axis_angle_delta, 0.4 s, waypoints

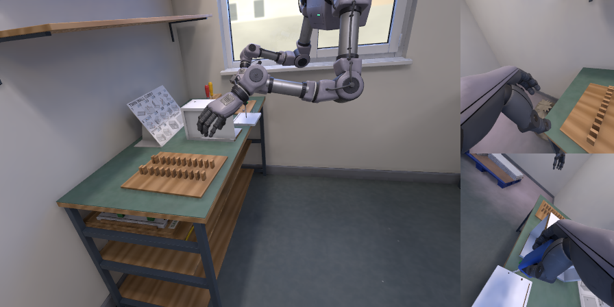R 400 -274 1018, 2 -1 -100, 35 94 0, 35, tips 15 20 124, 22 69 125, 5 70 125, -13 67 122, -32 64 110. L 541 432 1095, 42 -13 -90, -71 -66 -24, 65, tips 15 -6 124, 24 -87 125, 5 -87 125, -14 -86 122, -36 -87 109. Base. Camera 426 1240 1417, 7 -88 -47, -99 -2 -11

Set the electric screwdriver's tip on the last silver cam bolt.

right position: -0.1 0.1 0.0; rotation: -0.32 -0.58 0.75 0.5; gripper: 2.0; thumb: 0.3 3.9 -1.5; index: -0.2 -2.2 -0.7; middle: 0.0 -1.5 -0.6; ring: 0.0 -0.5 -0.2; little: 0.0 0.0 0.0
left position: 0.0 0.0 0.0; rotation: -0.12 0.78 0.62 0.3; gripper: 6.5; thumb: 0.0 0.0 0.0; index: 0.0 0.0 0.0; middle: 0.0 0.0 0.0; ring: 0.0 0.0 0.0; little: -0.1 0.0 -0.1
base: 0.0 0.0 0.0
